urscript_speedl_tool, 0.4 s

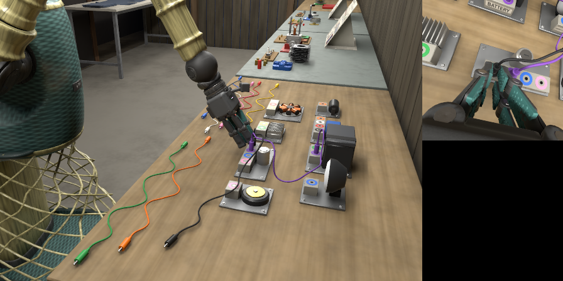R 98 452 937, 53 83 -18, -32 -1 -95, 12. Base. Camera 501, 0 44 90, 100 0 0

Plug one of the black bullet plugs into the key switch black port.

speedl(in_tool([0.002, 0.000, -0.002, 0.00, -0.01, 0.00]), a=5)
rq_move(194)
set_base([0.000, 0.000, 0.000])
